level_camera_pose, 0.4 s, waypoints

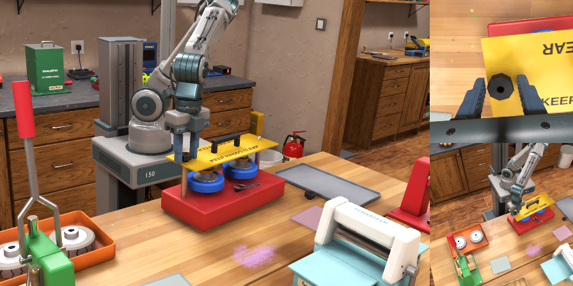R -46 421 1086, 0 100 0, 70 0 71, 41. Base. Camera 599, 2 33 94, 100 -7 0
R488605521500600500570500571041 B500500500

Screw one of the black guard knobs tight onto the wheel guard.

R489605521500600500571500571046 B500500501
